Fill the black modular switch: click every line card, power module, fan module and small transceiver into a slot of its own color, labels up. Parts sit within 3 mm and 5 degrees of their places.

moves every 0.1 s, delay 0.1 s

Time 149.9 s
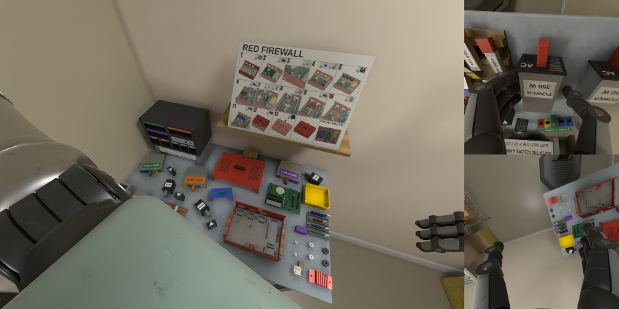C550 R606583262500600499417500555126t500425645i523574647m500574647r477574647e627505191 L389691336511596525406502535070t500544645i523457647m500457647r477457647e385546315

Lt500498500i500502500m500502500r500502500
Lt500495500i500505500m500505500r500505500
L501499499
Lt500495500i500505500m500505500r500505500
Lt500495500i500505500m500505500r500505500
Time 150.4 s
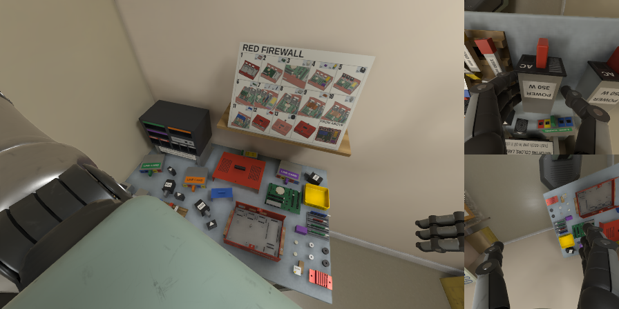C550 R606583262500600499417501555126t500425645i523574647m500574647r477574647e627505191 L389692336511596525406502535063t500541645i523460647m500460647r477460647e385546315

Lt500495500i500505500m500505500r500505500
Lt500495500i500501500m500500499r500500499
Lt500495500i500499500m500499500r500498500
Lt500495500r500498500
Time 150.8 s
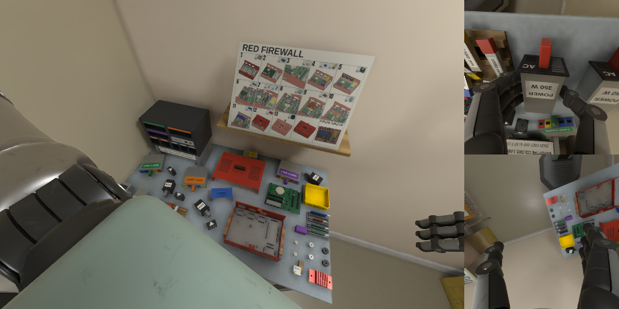C550 R605583262500600499417500555126t500425645i523574647m500574647r477574647e627505191 L389692336512596525406502535055t500536645i523464647m500464647r477464647e385546315

Lt500495500
Lt500493498i500504499m500504499r500504499
Lt500481494i500512498m500511498r500511498
Lt500470489i500518497m500518497r500518497
L501498498t500468488i500519497m500518497r500518497
Lt500468487i500520496m500519497r500519497
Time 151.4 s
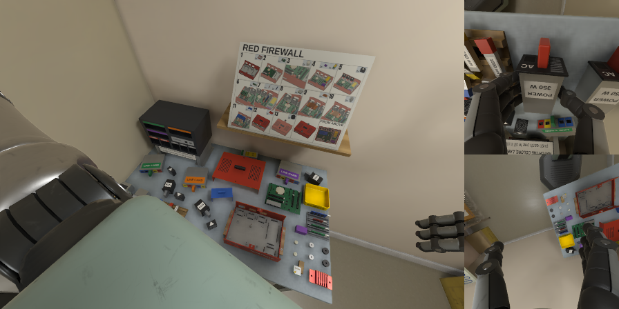C550 R606583262500600499417501555126t500425645i523574647m500574647r477574647e627505191 L389692336512596525406502535049t500531645i523465647m500465646r477464646e385546315

L501498498
L501495498
L500485499
L499472500
L499460500
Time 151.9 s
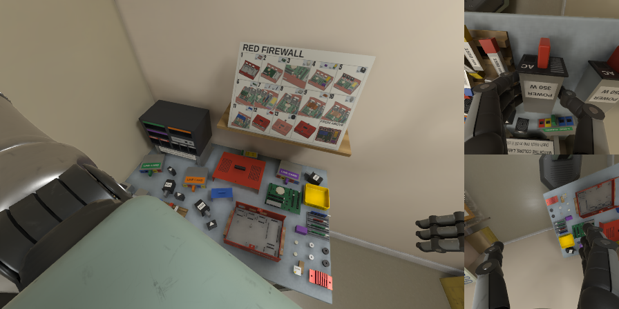C550 R606583262500600499417501555126t500425645i523574647m500574647r477574647e627505191 L389690336512596525406502535049t500531644i523465647m500465647r477464647e385544314

L500452502
L501453513
L501461525500499500500
L501475538
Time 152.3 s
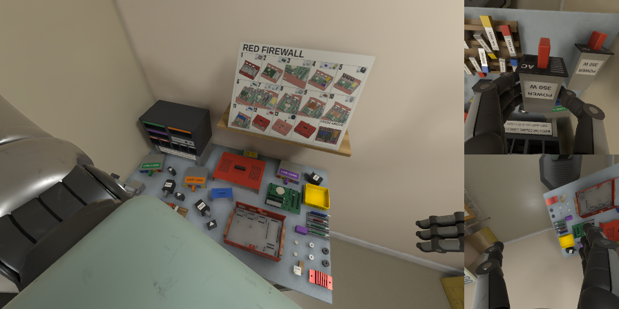C550 R606583262500600499417501555126t500425645i523574647m500574647r477574647e627505191 L389672339511596525406502535049t500531644i523465647m500465647r477464647e389526313

L500486548501499500500
L501492552501499500500
L501494550500498500500
L501494550
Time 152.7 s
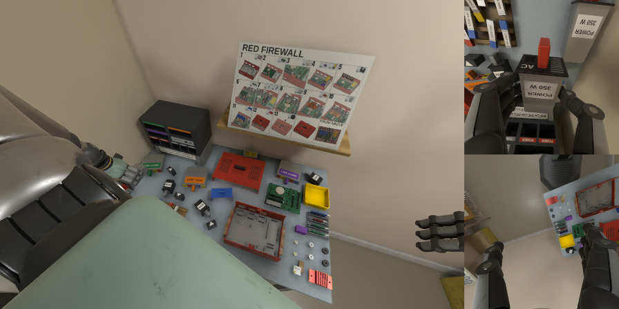C550 R606583262500600499417501555126t500425645i523574647m500574647r477574647e627504191 L389665358511596526406502533049t500531644i523465647m500465647r477464647e390523313

L502493550501499500500
L503494547501499500500
L504495542
L505496531
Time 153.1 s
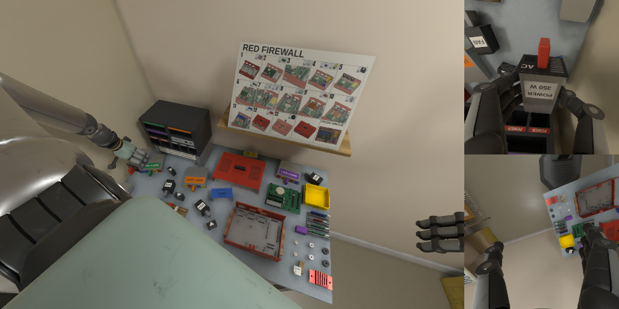C550 R606583262500600499417501555126t500425645i523574647m500574647r477574647e627505191 L390663383510596526405502531049t500531644i523465647m500465647r477464647e389534317

L505496519
L504497509
L503497504
L502497501
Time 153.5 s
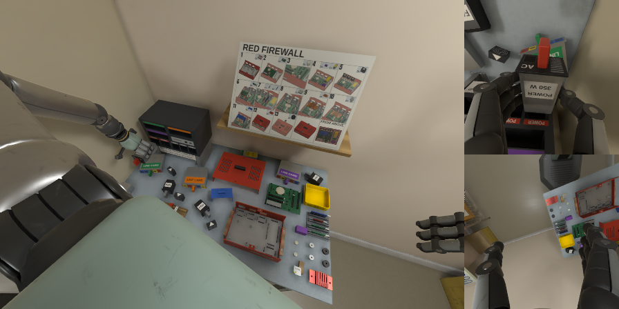C550 R606583261500600499417501555126t500425645i523574647m500574647r477574647e627505190 L391663390510596526405502531049t500531644i523465647m500465647r477464647e389537318

hold
L500497499
hold
hold
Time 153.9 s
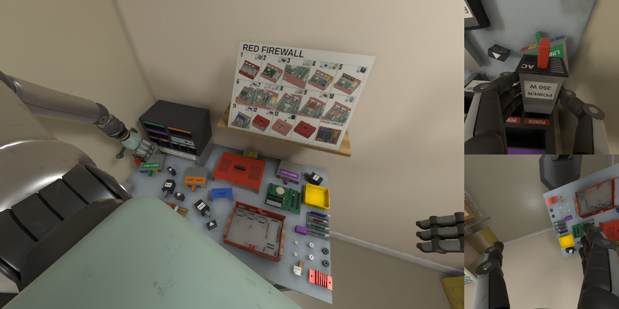C550 R606583262500600499417501555126t500425645i523574647m500574647r477574647e627505191 L391663392510596526405502531049t500531644i523465647m500465647r477464647e389538318

hold
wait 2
L501496498
hold
L501496498
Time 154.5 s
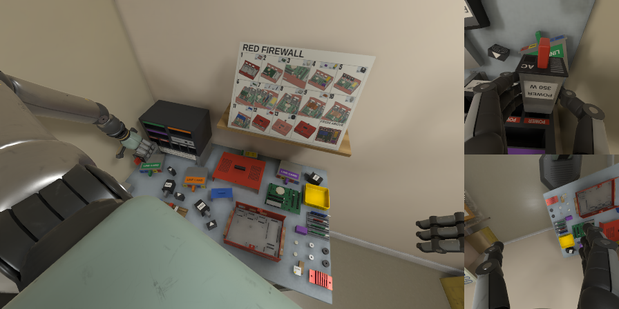C550 R606583262500600499417501555126t500425645i523574647m500574647r477574647e627505191 L392663392510596526405502531049t500531644i523465647m500465647r477464647e389538318

hold
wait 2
L503498503501499500500
L505499507501498499500
L505498508
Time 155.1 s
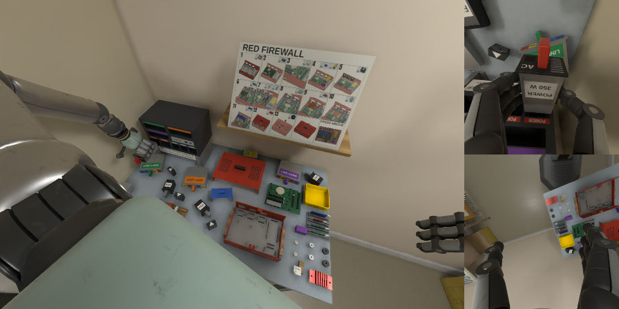C550 R606583262500600499417501555126t500425645i523574647m500574647r477574647e627505191 L392663392510596526405502530049t500531644i523465647m500465647r477464647e389538318

L503497508
L504497510
L505498510
L506497514
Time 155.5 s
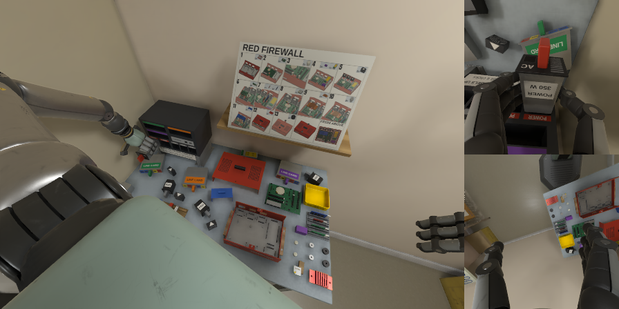C550 R606583262500600499417501555126t500425645i523574647m500574647r477574647e627505190 L394663397511596527404503529049t500531644i523465647m500465647r477464647e389543319

L506497515
L504497509
hold
hold
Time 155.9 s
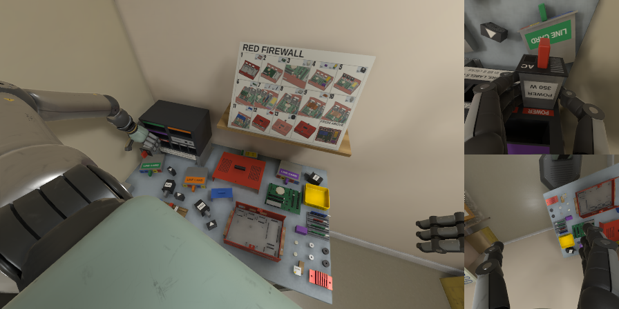C550 R606583261500600499417501555126t500425645i523574647m500574647r477574647e627505190 L396663403511596527404503529049t500531644i523465647m500465647r477464647e389550320

hold
L501498498t500483496i500510499m500510499r500510499
Lt500499500i500501500m500501500r500501500
Lt500501500i500499500m500499500r500499500
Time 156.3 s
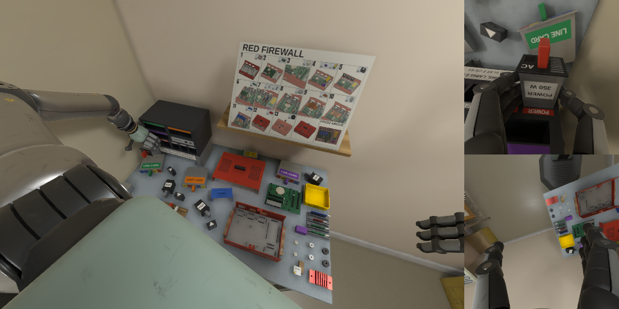C550 R606583261500600499417501555126t500425645i523574647m500574647r477574647e627505191 L396663403511596527404503529050t500532645i523464647m500464647r477464647e389551320

hold
Lt500500499i500499500m500499500r500499500
Li500499500m500499500r500499500
Lt500504500i500495500m500495500r500495500
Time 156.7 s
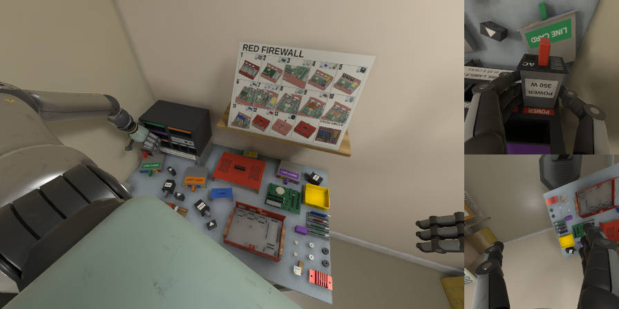C550 R606583262500600499417501555126t500425645i523574647m500574647r477574647e627505191 L396663403511596527404503529054t500534645i523463647m500463647r477463647e389551320

Lt500511500i500492500m500492500r500492500
Lt500513500
Lt500508501i500497500m500497500r500497500
hold
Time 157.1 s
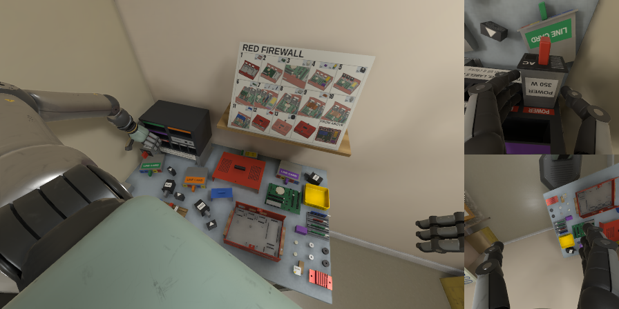C550 R605583262500600499417501555126t500425645i523574647m500574647r477574647e627505191 L396663403511596527404503529070t500543645i523456647m500456647r477456647e389550320

Li500501500m500501500r500501500
L498499491t500499500
L494498480
L491498469
